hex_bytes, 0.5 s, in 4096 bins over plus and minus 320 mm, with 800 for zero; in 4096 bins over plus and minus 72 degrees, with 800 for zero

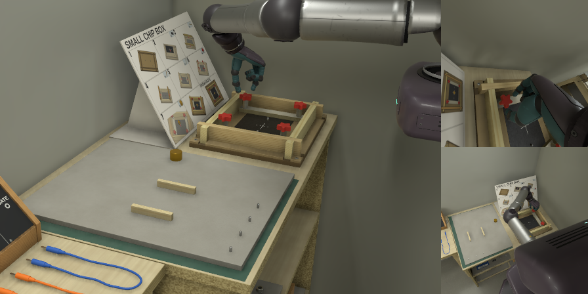R 96 533 1615, 0 100 -1, 86 0 50, 21, tips 15 22 124, 15 72 125, 7 44 74, -10 40 66, -22 39 59. Base. Camera 630, 2 41 91, 100 -4 0

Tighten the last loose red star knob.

8098168047FF7FF392C98800800800800800800800800800800800800800800800800800800
